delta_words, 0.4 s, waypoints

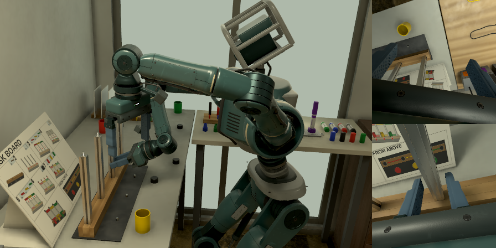R -237 662 1256, -90 42 7, 8 0 100, 36. L -126 403 870, 0 100 0, -56 0 -83, 110. Base. Camera 763, 1 37 93, 100 -3 0

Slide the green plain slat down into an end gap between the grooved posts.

R right 33 up 17 away 23 tipaway 1 ccw 1 tipright 1 L right 0 B500500500
